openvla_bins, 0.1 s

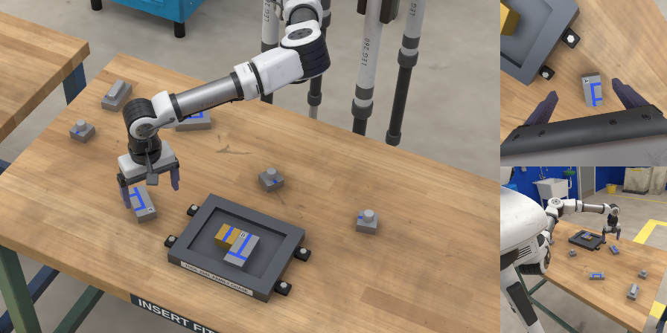R -216 58 1821, 0 68 73, -89 34 -31, 101. Base. Camera 1452, 1 -68 -73

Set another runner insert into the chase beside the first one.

124 130 134 128 131 130 235 128 128 128
